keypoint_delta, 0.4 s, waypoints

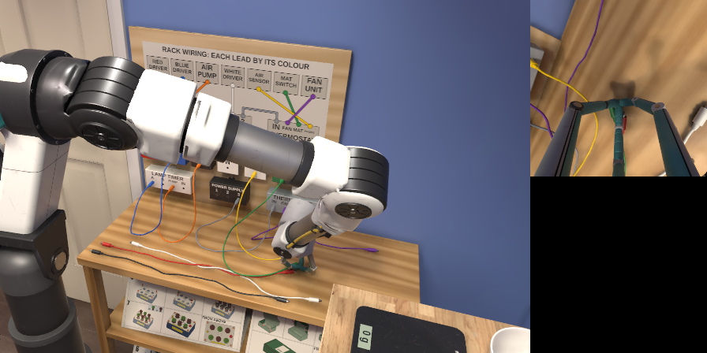R 144 864 976, 12 90 42, -25 44 -86, 0, tips 0 -4 199, 5 4 200, -6 4 200. Base. Camera 1629, 2 50 87, 100 -4 0

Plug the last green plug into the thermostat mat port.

R490502487500500500500500500t500503499i494496498m506497498 B500500500
